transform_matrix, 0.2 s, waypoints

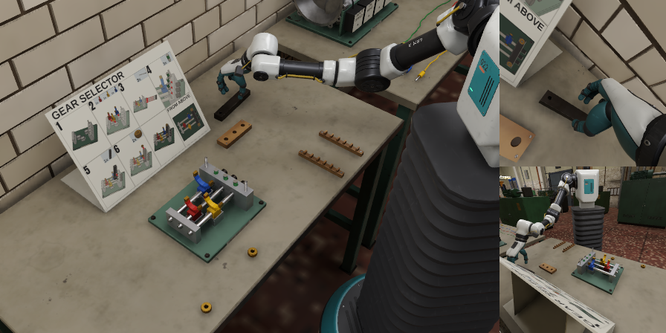R 536 -536 906, 0 0 -100, 76 -65 0, 43, tips 15 18 124, 24 76 126, 6 76 126, -10 40 66, -21 39 59. Base. Camera 650 798 1954, -9 -69 -72, -99 12 1
matrix: 0.645 0.764 -0.004 0.536 0.764 -0.645 -0.002 -0.536 -0.005 -0.002 -1.000 0.906; gripper: 0.043; thumb: 0.015 0.018 0.124; index: 0.024 0.076 0.126; middle: 0.006 0.076 0.126; ring: -0.010 0.040 0.066; little: -0.021 0.039 0.059
base: 0.000 0.000 0.000

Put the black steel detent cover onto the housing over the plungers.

matrix: 0.645 0.765 -0.005 0.536 0.765 -0.645 -0.003 -0.536 -0.005 -0.002 -1.000 0.902
